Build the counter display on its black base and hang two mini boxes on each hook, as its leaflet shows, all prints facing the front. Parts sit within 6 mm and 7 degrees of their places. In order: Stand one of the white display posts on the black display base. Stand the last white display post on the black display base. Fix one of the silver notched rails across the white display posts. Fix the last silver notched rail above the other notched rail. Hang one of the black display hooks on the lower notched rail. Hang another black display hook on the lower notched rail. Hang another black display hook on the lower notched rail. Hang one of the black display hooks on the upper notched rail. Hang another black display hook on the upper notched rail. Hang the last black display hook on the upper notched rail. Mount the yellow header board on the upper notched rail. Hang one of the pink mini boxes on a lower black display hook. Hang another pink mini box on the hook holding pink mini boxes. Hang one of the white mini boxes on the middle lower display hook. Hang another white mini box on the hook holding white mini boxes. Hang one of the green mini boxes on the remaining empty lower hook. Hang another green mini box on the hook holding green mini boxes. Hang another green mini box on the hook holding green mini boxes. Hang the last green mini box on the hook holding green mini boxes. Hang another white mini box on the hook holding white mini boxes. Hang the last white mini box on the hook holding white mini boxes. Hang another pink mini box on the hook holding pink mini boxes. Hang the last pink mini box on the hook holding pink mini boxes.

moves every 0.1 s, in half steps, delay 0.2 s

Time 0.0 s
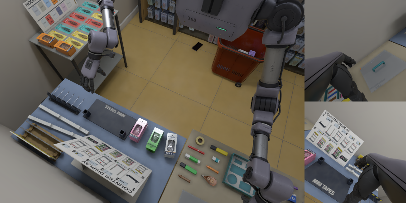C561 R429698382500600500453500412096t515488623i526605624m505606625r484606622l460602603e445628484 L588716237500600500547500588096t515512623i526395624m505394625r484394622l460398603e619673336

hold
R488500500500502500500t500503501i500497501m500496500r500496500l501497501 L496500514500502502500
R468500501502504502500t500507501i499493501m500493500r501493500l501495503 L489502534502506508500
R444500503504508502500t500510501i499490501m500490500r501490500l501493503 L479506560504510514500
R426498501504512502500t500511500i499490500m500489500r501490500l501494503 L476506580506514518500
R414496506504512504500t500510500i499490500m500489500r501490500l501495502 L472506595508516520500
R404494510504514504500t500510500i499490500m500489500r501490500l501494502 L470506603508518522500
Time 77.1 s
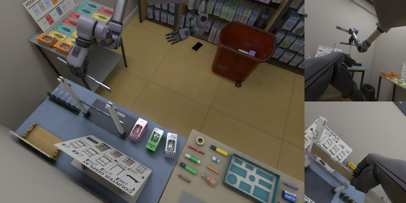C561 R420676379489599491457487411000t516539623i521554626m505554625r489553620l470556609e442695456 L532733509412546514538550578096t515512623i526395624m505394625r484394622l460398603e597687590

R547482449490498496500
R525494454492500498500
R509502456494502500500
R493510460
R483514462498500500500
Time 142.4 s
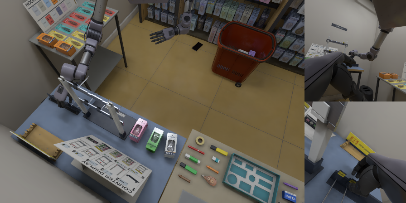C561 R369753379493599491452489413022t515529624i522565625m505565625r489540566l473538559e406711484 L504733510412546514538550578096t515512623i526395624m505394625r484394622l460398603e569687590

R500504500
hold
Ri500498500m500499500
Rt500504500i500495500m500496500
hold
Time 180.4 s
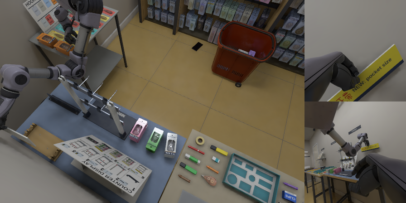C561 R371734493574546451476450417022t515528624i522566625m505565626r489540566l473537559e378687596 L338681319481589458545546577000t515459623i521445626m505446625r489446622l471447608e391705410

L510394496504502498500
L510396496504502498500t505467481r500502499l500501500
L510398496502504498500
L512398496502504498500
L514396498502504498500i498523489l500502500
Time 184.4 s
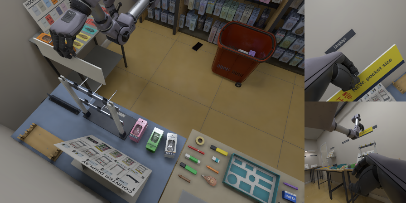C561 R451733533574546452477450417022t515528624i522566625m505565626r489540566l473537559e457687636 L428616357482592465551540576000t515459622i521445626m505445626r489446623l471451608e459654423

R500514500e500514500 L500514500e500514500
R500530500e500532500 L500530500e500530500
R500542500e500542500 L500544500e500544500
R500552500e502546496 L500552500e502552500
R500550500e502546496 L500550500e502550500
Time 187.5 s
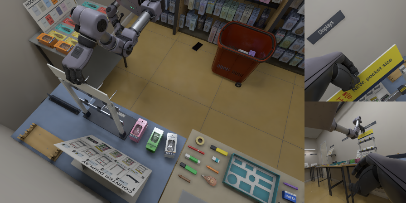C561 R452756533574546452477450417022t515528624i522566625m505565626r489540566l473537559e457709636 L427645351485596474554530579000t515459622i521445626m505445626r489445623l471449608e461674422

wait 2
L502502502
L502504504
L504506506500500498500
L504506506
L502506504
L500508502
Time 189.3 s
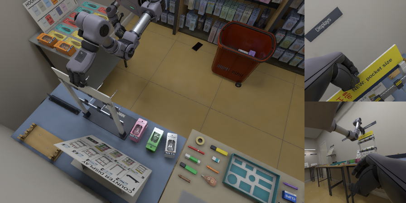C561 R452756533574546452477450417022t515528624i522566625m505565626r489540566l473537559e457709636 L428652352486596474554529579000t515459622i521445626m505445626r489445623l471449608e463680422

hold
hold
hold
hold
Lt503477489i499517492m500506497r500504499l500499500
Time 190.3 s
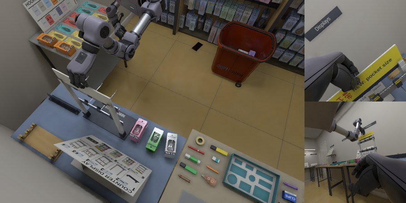C561 R452756533574546452477450417022t515528624i522566625m505565626r489540566l473537559e457709636 L428653352486596474554529579002t515461623i521443626m505444626r489445623l471449608e463682422

Lt500503500i500497500m500497500r500496500l499496500
Lt500508500i501493499m500493499r499492499l498491501
Lt500509501l498491501
Lt500506502i500496500l498492501
L500496500t500502501
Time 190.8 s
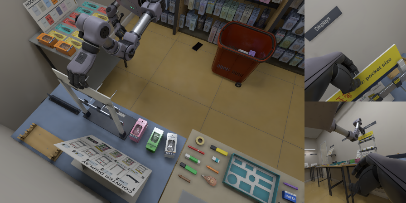C561 R452756533574546452477450417022t515528624i522566625m505565626r489540566l473537559e457709636 L428653352486596474554529579012t515466623i522438625m505439625r488439622l470442609e463682422

L500478500i500501500
L500462502l500499500
L502456504
L504460508
L510470520
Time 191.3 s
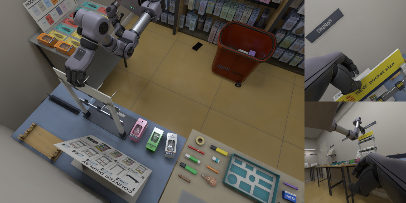C561 R452756533574546452477450417022t515528624i522566625m505565626r489540566l473537559e457709636 L428648352486596474554529579018t515469624i522437625m505436625r488436622l468436609e462678422

L517478528
L514488524500502500500
L510492516500504500500
hold
L502498502
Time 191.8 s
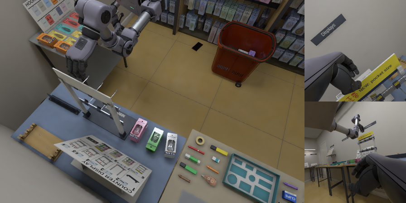C561 R452756533574546452477450417022t515528624i522566625m505565626r489540566l473537559e457709636 L431641357486596474554529579018t515469624i522437625m505436625r488436622l468436609e461674422

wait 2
Li500499500
Lt500506502i501493502m500497501r500502499
Lt500519503i502478503m500486503r501513491l501506497
Lt500532501i503470501m500471502r502523473l504521485
Lt500535498i503470498m500470501r501522454l505526469
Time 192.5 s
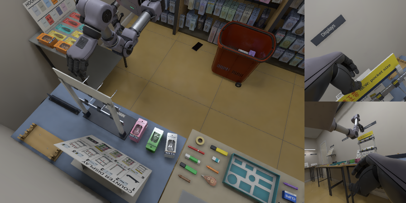C561 R452756533574546452477450417022t515528624i522566625m505565626r489540566l473537559e457709636 L431641358486596474555529578025t515473625i522432627m505434626r488437621l468436609e462674422

Lt500525496i502480497m500472497r500511460l503518457
Li501489497r500501477l500505467
Lr500500492l500500486
Lr500499495l500500496
L504502500498502500500t500497501i500501500m500502500l500500498
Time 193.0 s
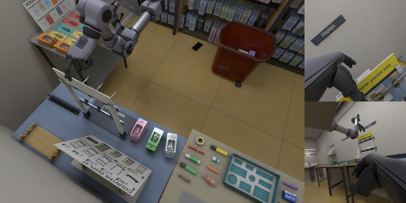C561 R452756533574546452477450417022t515528624i522566625m505565626r489540566l473537559e457709636 L431641358486596474555529578096t515511623i526397625m505395625r489461571l473463562e462674422

L518508500498508498500t500494501i500503500m500506500
L534514499498516496500t500491501i499506499m500509500r500499499
L552518499496524494500t500489500i500505498m500511500
L564526501494530492500t500489500i500504498m500511500
L570532503494534490500t500495500i500502499m500505500
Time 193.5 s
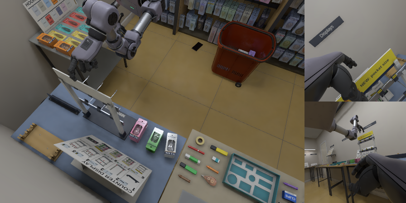C561 R452756533574546452477450417022t515528624i522566625m505565626r489540566l473537559e457709636 L436643358485595474562529573086t515504624i525406627m505401625r489460566l473463560e466676419

L572536505494534488500t500495500i500504500m500505500
L570540503496534486500t500494500m500502500
L566550501498534484500t501481500i499509501m500508500r500500498l500500498
L562562493498534484500t500499500i500502500m500501500r500501500l500499500
L558572485500534484500t500504500m500501500r500500501
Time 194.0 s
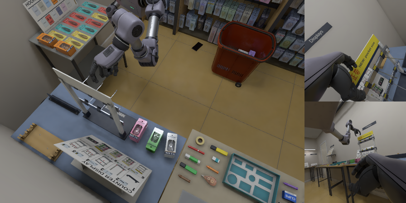C561 R452756533574546452477450417022t515528624i522566625m505565626r489540566l473537559e457709636 L455653358488595472584524548066t515492624i524411625m505411625r489460566l473463560e495684412

L556580479500534484500m500498500r500500501l500500501
L554586477498532486500t500504500
L550590475498530488500
L547596473498530488500
L539598473496530490500
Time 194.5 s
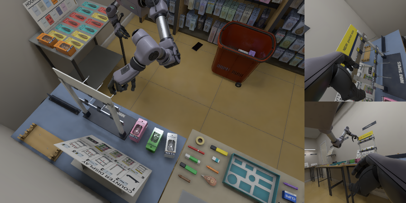C561 R452756533574546452477450417022t515528624i522566625m505565626r489540566l473537559e457709636 L470674354495596473598511519065t515493625i524413625m505413625r489460566l473462560e524688415

L531598473494530494500
L524600476492528496500
L518604476490528498500
L512604480488526498500
L508608482486526500500
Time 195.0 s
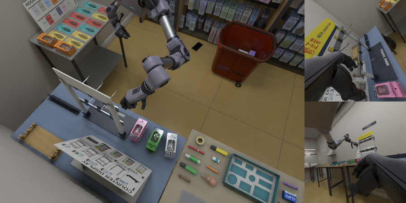C561 R452756533574546452477450417022t515528624i522566625m505565626r489540566l473537559e457709636 L479701346494595469599504491066t515493625i524413625m505413625r489460566l473463560e538691420

L506608484486526502500
L506606486484526502500
L504600492484524502500
L504590496484522502500
L502564498488516500500
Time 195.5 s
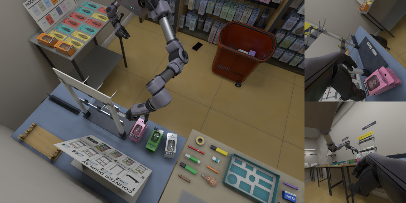C561 R452756533574546452477450417022t515528624i522566625m505565626r489540566l473537559e457709636 L481730342483590460594502466066t515493625i524413625m505413625r489460566l473463560e537699424

L502540500492510500500
L500518500
L500510500498502500500
L500504500
hold
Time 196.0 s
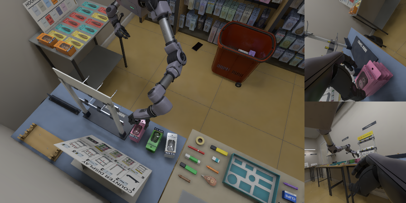C561 R452756533574546452477450417022t515528624i522566625m505565626r489540566l473537559e457709636 L481743341478586455590500456066t515493625i524413625m505413625r489460566l473463560e536704426

hold
L502520498
L502538498
L498538500
L500530500
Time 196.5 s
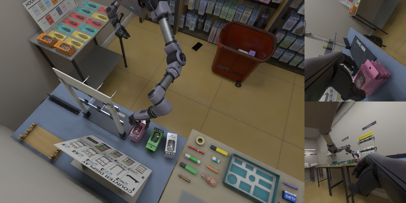C561 R452756533574546452477450417022t515528624i522566625m505565626r489540566l473537559e457709636 L481746341478586455590500456066t515493625i524413625m505413625r489460566l473463560e535705426

L500514500
L500504500
hold
Lt500499500i500502500m500502500
Lt500495500i499506500m500505500
hold
Lt500496500i499505500m500505500
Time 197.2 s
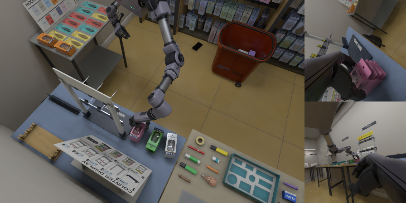C561 R452756533574546452477450417022t515528624i522566625m505565626r489540566l473537559e457709636 L481752341478586455590500456065t515493625i524413625m505413625r489460566l473463560e533707427

Lt500496500i500505500m500505500
Lt500496500i500505500m500505500
Lt500501500i500500501m500505500
Lt500495500i500501500m500501500l500500499
Lt500489499i500504499m500503499r500500497l500500498
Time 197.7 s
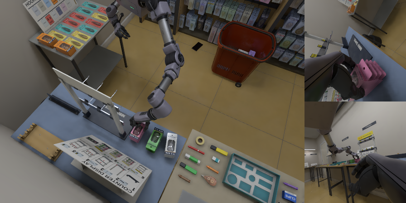C561 R452756533574546452477450417022t515528624i522566625m505565626r489540566l473537559e457709636 L481751341478586455590500456053t515489625i523421625m505421625r489460566l473463560e533707427

Lt501484498i499507499m500505498l500500497
Lr500500497
Lt501485498i499509499m500508498r500500497l500500498
Lr500500497l500500498
Lr500500497l500500498
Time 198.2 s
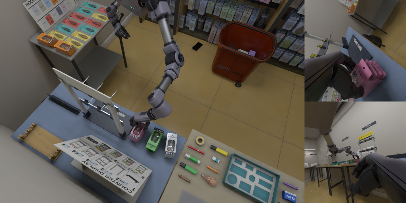C561 R452756533574546452477450417022t515528624i522566625m505565626r489540566l473537559e457709636 L481751341478586455590500456051t515486624i523421625m505420625r489460563l473463557e533707427

Lm500508499r500499497l500500498
L500498500
L500486500r500499497l500499498
L500472500
L502466500502498500500
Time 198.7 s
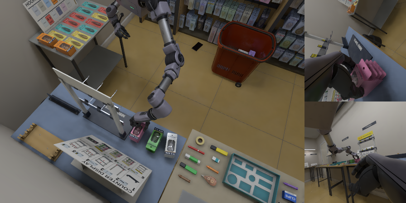C561 R452756533574546452477450417022t515528624i522566625m505565626r489540566l473537559e457709636 L481751341478586455590500456051t515487624i523421625m505421625r488459558l473462554e533707427

L500466500502496500500r500499499l500499498
L498470500502492500500
L496474502504484502500
L496474504508476502500
L492472508508470502500
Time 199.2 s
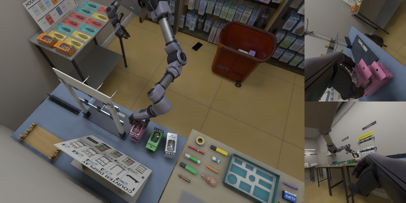C561 R452756533574546452477450417022t515528624i522566625m505565626r489540566l473537559e457709636 L481743341480587455592500460051t515487624i523421625m505421625r488458556l472461551e536705426

L488478512508466504500
L488486516510464506500
L488494518510464506500
L488496518508464506500
L490498518508464508500
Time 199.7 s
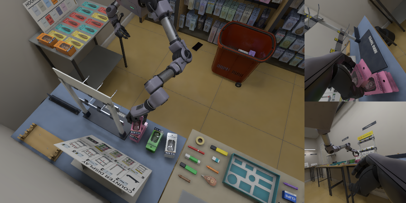C561 R452756533574546452477450417022t515528624i522566625m505565626r489540566l473537559e457709636 L479737344491591459599506490051t515487624i523421625m505421625r488458556l472461551e544704430

L490502520508464510500
L492502518508464510500
L492502516506464512500
L494502514506464512500
L496502514506464514500
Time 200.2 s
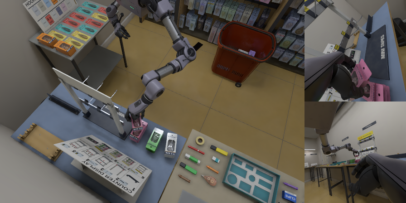C561 R452756533574546452477450417022t515528624i522566625m505565626r489540566l473537559e457709636 L477737349497593464596513525051t515487624i523421625m505421625r488458556l472461551e550705435

L496502512504466514500
L498502510504466516500
L498502508504466516500
L500500508502466516500
L502500508500466518500
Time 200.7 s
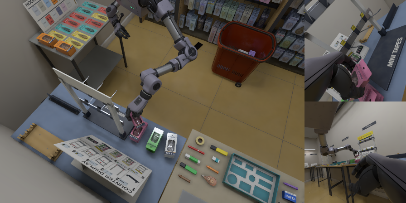C561 R452756533574546452477450417022t515528624i522566625m505565626r489540566l473537559e457709636 L476738353496594467580523556051t515487624i523421625m505421625r488458556l472461551e553708439

L502502510502466518500
L502502510502466518500
L502500510500466520500
L504500512500468520500
L504502514500468520500
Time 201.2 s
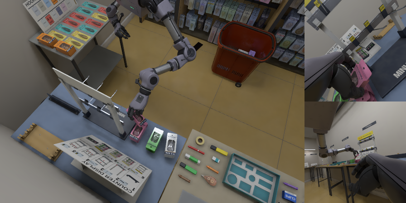C561 R452756533574546452477450417022t515528624i522566625m505565626r489540566l473537559e457709636 L476738355490594467553533578051t515487624i523421625m505421625r488458556l472461551e553714445

L502500516500468522500
L500502518500470524500
L500502518498470524500
L500502520498470524500
L498502522498472524500
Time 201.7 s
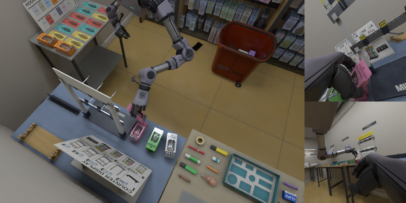C561 R452756533574546452477450417022t515528624i522566625m505565626r489540566l473537559e457709636 L476738359481591463520541589051t515487624i523421625m505421625r488458556l472461551e552720451

L496502524498474524500
L496502526498474526500
L494504526498474526500
L492502526499474528500
L492500526499474528500
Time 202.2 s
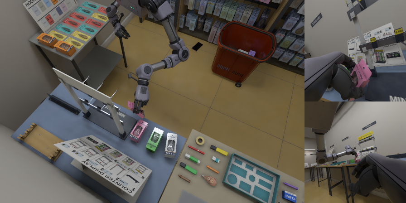C561 R452756533574546452477450417022t515528624i522566625m505565626r489540566l473537559e457709636 L475738366470584455485543589051t515487624i523421625m505421625r488458556l472461551e547729460

L492502526499474528500
L492502526499476528500t502485498m500508498r500499500l500499500
L492500526499476528500
L492502524499474528500
L490500522499474528500
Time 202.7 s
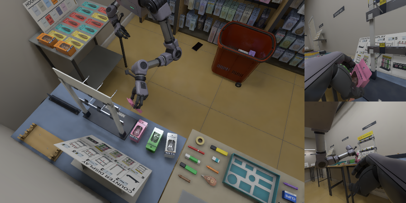C561 R452756533574546452477450417022t515528624i522566625m505565626r489540566l473537559e457709636 L473738373461574445454535581051t515487624i523421625m505421625r488457556l472460551e537739472

L490500520499476528500
L490500516497476530500
L488502512497476530500
L486502506499476528500
L482500500499476528500
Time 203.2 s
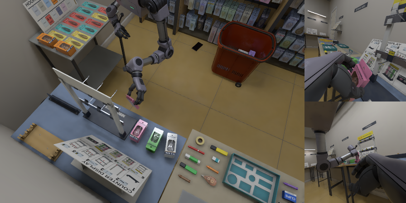C561 R452756533574546452477450417022t515528624i522566625m505565626r489540566l473537559e457709636 L470737378456561434428520567051t516487624i523421625m505421625r488457556l472460551e524745482

L482500492496478526500
L482500484496482522500
L484500480498488516500
L486500480500492508500
L488500480
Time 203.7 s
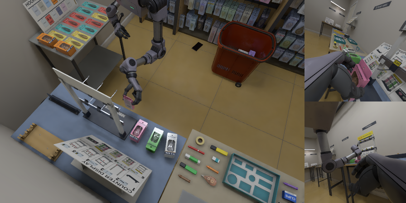C561 R452756533574546452477450417022t515528624i522566625m505565626r489540566l473537559e457709636 L466737376457549424414502551051t516487624i523421625m505421625r488457556l472460551e511747484

L490500480
L494500486500500500500
L496500492
hold
hold
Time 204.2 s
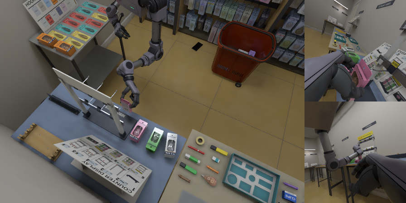C561 R452756533574546452477450417022t515528624i522566625m505565626r489540566l473537559e457709636 L463737371458548423412500548051t516487624i523421625m505421625r488457556l472460551e506746480

hold
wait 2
L492496484502502498500
L483494470504504498500
L483494470
L490498482502502498500
